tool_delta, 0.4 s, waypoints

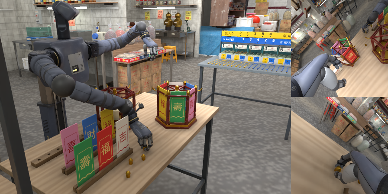R -9 633 1025, 0 100 0, 80 0 -60, 10, tips 15 34 124, 24 59 125, 6 59 125, -10 40 64, -21 39 57. L 22 300 1585, 0 100 0, -62 0 79, 40, tips 15 -19 124, 23 -75 126, 7 -74 125, -10 -41 66, -22 -39 60. Base. Camera 652, 0 34 94, 100 1 0

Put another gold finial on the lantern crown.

R507483437500500489490t501511497i499494498m500495498r500500496l500500497 L500500500500500500501t500500500m500500500r500500500l500500500 B500500500
